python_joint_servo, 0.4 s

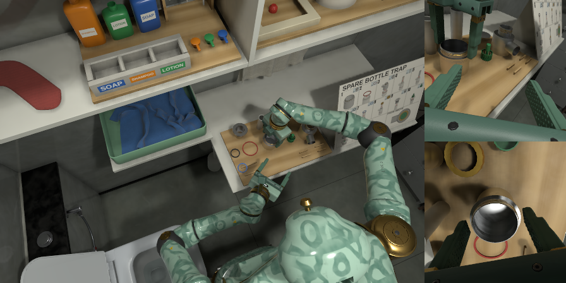R joints 95 37 -92 89 -126 101 -83, 552 -198 877, 0 0 -100, -97 -23 -1, 70. L joints 53 17 -84 116 0 -51 -108, 417 -149 903, 55 -80 -23, -82 -57 -1, 84. Torso joints 268. Base. Camera 163 199 1898, 41 -14 -90, -35 -94 -1
right.servo_j([1.651, 0.644, -1.610, 1.545, -2.200, 1.762, -1.441])
right.gripper.move(0.070)
left.servo_j([0.919, 0.298, -1.471, 2.030, 0.002, -0.893, -1.886])
left.gripper.move(0.084)
torso.move(0.268)
base.move(0.000, 0.000, 0.000)

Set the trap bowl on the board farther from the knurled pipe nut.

right.servo_j([1.652, 0.643, -1.610, 1.542, -2.199, 1.763, -1.444])
right.gripper.move(0.050)
